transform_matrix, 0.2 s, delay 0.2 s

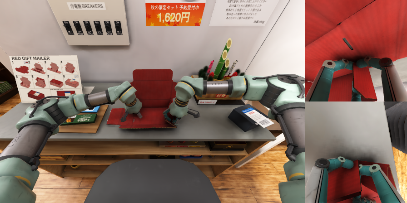R 473 -118 10, 0 10 -100, -53 84 8, 20, tips 0 -16 130, -13 -3 122, -19 14 133. L 549 94 3, 34 -9 -94, -4 99 -11, 3, tips 0 10 131, 2 -8 131, -9 -5 132. Base. Head 0 42. Camera 107 0 498, 74 0 -67, 0 -100 0
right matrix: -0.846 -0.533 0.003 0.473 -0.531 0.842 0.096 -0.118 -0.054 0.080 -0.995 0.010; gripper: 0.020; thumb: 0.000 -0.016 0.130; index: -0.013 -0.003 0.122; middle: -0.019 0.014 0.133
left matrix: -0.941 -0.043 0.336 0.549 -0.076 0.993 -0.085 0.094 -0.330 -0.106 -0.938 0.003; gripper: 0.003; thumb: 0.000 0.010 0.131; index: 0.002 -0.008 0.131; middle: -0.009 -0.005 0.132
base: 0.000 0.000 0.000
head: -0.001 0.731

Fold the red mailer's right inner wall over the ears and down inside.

right matrix: -0.858 -0.513 -0.002 0.473 -0.513 0.858 -0.003 -0.115 0.003 -0.001 -1.000 0.010; gripper: 0.024; thumb: 0.000 -0.027 0.132; index: 0.006 0.008 0.128; middle: -0.029 0.019 0.136
left matrix: -0.943 -0.040 0.330 0.549 -0.072 0.994 -0.084 0.096 -0.325 -0.102 -0.940 -0.009; gripper: 0.000; thumb: 0.000 0.005 0.129; index: -0.001 0.000 0.126; middle: 0.000 0.000 0.126
